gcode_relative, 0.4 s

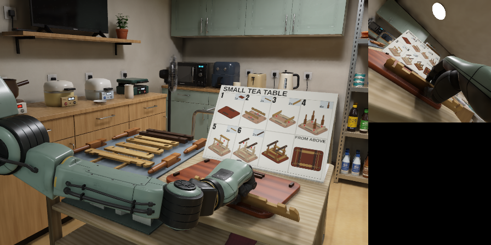R 429 -595 44, 68 -21 -71, 68 -21 71, 8, tips 21 46 146, 30 73 149, 8 73 148, -13 51 68. Base. Camera -270 -729 381, 90 37 -22, 38 -92 2

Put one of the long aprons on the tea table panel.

G91 G1 X0.0 Y0.0 Z0.0 A0.0 B0.0 C0.0 S0.0
M100 (thumb) 0.0 2.9 0.4
M100 (index) 0.1 -2.2 0.4
M100 (middle) 0.0 -1.2 0.0
M100 (ring) 0.0 1.4 0.3
